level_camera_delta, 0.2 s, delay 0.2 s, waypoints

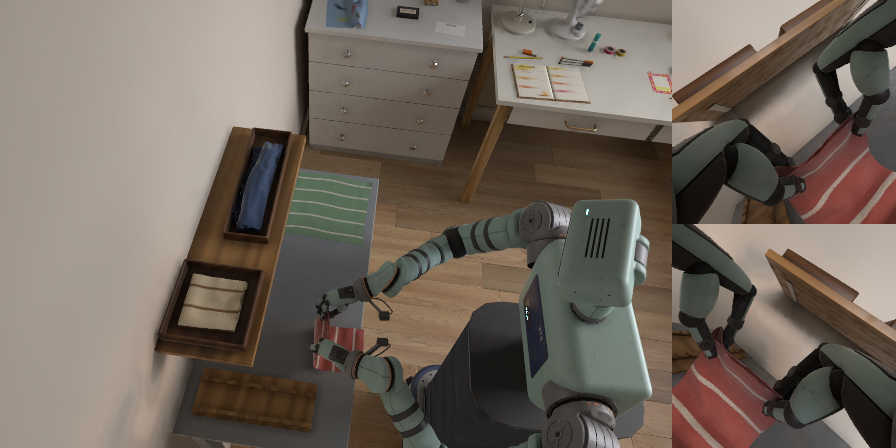R 10 1204 516, -48 85 -23, -86 -50 -5, 0, tips 14 26 105, 18 38 104, 2 37 105. L -1 1203 431, -42 85 34, 83 50 -25, 0, tips 14 -25 104, 18 -36 103, 4 -37 105. Base. Camera 2111, 3 83 55, 100 -4 0

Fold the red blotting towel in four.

R521504498500499507500t500516495i499492496m502495497 L522504498502500506501t500487496i498506497m500504497 B500500500
